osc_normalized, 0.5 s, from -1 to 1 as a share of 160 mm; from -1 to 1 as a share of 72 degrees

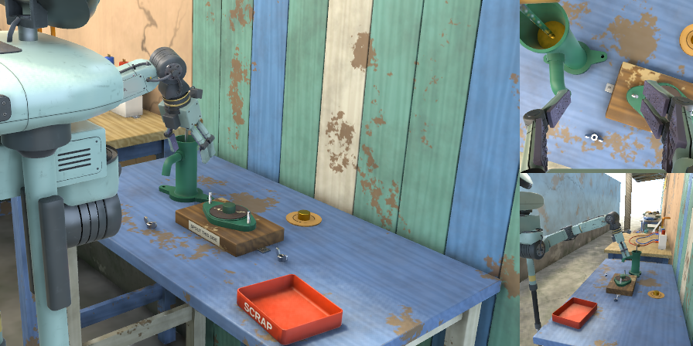R 693 320 174, 36 12 -93, 30 -95 0, 92. Base. Camera -288 -1020 727, 63 70 -34, 75 -66 4

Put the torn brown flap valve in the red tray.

[0.059, -0.653, -0.251, -0.047, 0.228, -0.135, 0.11, 0.000, 0.000, 0.000]
